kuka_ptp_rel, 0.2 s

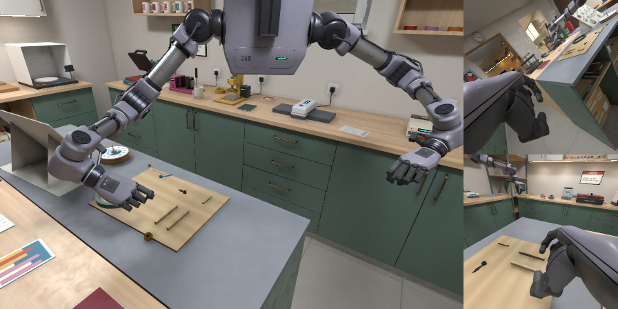R joints 9 42 79 94 -97 -52, 375 -384 978, -41 36 -84, 52 84 11, 21, tips 15 21 108, 23 71 110, 5 44 74, -11 40 66, -27 38 60. L joints -17 67 103 120 -53 -78, 379 383 1023, 14 -30 -94, -40 85 -34, 10, tips 15 -29 108, 22 -64 109, 5 -44 74, -11 -40 66, -27 -38 59. Torso joints 775. Base. Camera 1009 -156 1453, -89 5 -46, 4 100 2

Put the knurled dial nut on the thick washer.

R: PTP_REL {A1 -0.12, A2 -0.16, A3 0.17, A4 -0.04, A5 0.10, A6 0.09}
R: GRIP(21.4)
L: PTP_REL {A1 -0.11, A2 0.37, A3 -0.15, A4 0.42, A5 0.06, A6 -0.28}
L: GRIP(9.9)
SET_base({forward 5.6, left -23.7, turn_left 4.08})
